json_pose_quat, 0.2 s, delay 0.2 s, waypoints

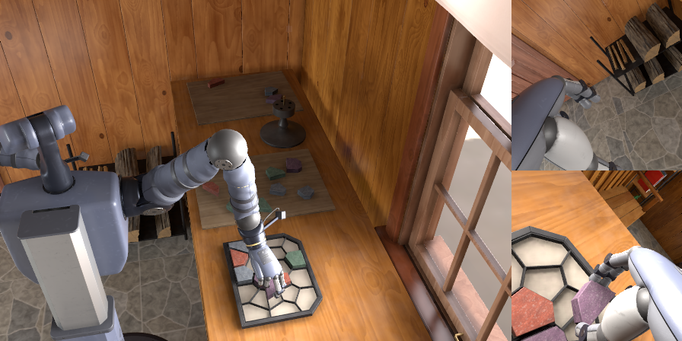R -91 -530 900, 0 -1 -100, -93 -37 0, 51, tips 15 12 124, 24 77 125, 7 79 125, -10 43 56, -22 41 51. L 412 83 945, 0 0 -100, -99 -15 0, 85, tips 15 3 125, 24 -97 125, 6 -97 126, -10 -40 66, -21 -39 59. Base. Camera -1027 -314 2143, 75 -14 -64, -18 -98 0
{"right": {"position": [-0.091, -0.530, 0.900], "rotation": [0.002, 0.826, -0.563, 0.002], "gripper": 0.051, "thumb": [0.015, 0.012, 0.124], "index": [0.024, 0.077, 0.125], "middle": [0.007, 0.079, 0.125], "ring": [-0.010, 0.043, 0.056], "little": [-0.022, 0.041, 0.051]}, "left": {"position": [0.412, 0.083, 0.945], "rotation": [0.001, -0.757, 0.653, 0.002], "gripper": 0.085, "thumb": [0.015, 0.003, 0.125], "index": [0.024, -0.097, 0.125], "middle": [0.006, -0.097, 0.126], "ring": [-0.010, -0.040, 0.066], "little": [-0.021, -0.039, 0.059]}, "base": [0.000, 0.000, 0.000]}

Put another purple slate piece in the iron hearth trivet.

{"right": {"position": [-0.088, -0.537, 0.889], "rotation": [0.002, 0.831, -0.557, -0.001], "gripper": 0.037, "thumb": [0.016, 0.025, 0.123], "index": [0.023, 0.071, 0.124], "middle": [0.006, 0.071, 0.124], "little": [-0.022, 0.042, 0.051]}, "left": {"position": [0.412, 0.084, 0.945], "rotation": [0.000, -0.759, 0.651, -0.001], "thumb": [0.016, 0.004, 0.124]}}
